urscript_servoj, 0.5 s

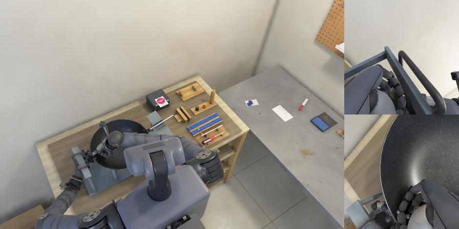R joints 48 10 -62 90 38 -74 144, 553 116 175, 14 86 -49, 40 -50 -77, 0, tips 17 35 106, 20 53 107, 6 44 70, -10 40 62, -21 39 56. L joints 44 36 -90 60 47 66 112, 558 118 177, -4 -94 35, -99 -1 -14, 0, tips 17 -36 105, 19 -55 108, 7 -44 65, -10 -43 57, -22 -41 52. Torso joints 774. Base. Camera -294 184 1478, 52 -34 -78, -52 -85 2
servoj([0.8404, 0.1750, -1.0795, 1.5662, 0.6715, -1.2927, 2.5074]) # right
rq_move(255) # right
set_thumb([0.017, 0.035, 0.106]) # right
set_index([0.020, 0.053, 0.107]) # right
set_middle([0.006, 0.044, 0.070]) # right
set_ring([-0.010, 0.040, 0.062]) # right
set_little([-0.021, 0.039, 0.056]) # right
servoj([0.7620, 0.6215, -1.5723, 1.0410, 0.8136, 1.1453, 1.9581]) # left
rq_move(255) # left
set_thumb([0.017, -0.036, 0.105]) # left
set_index([0.019, -0.055, 0.108]) # left
set_middle([0.007, -0.044, 0.065]) # left
set_ring([-0.010, -0.043, 0.057]) # left
set_little([-0.022, -0.041, 0.052]) # left
set_torso([0.774])
set_base([0.000, 0.000, 0.0000])

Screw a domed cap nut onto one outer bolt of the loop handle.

servoj([0.8973, -0.0191, -0.7971, 1.1615, 1.0897, -1.6309, 2.8387]) # right
set_thumb([0.018, 0.039, 0.105]) # right
set_index([0.020, 0.051, 0.106]) # right
set_middle([0.006, 0.044, 0.067]) # right
set_ring([-0.010, 0.041, 0.060]) # right
set_little([-0.021, 0.040, 0.054]) # right
servoj([0.7624, 0.6264, -1.5714, 1.0539, 0.8145, 1.1382, 1.9522]) # left
set_thumb([0.019, -0.039, 0.104]) # left
set_index([0.020, -0.051, 0.105]) # left
set_little([-0.022, -0.041, 0.053]) # left
set_base([0.000, 0.000, 0.0004])
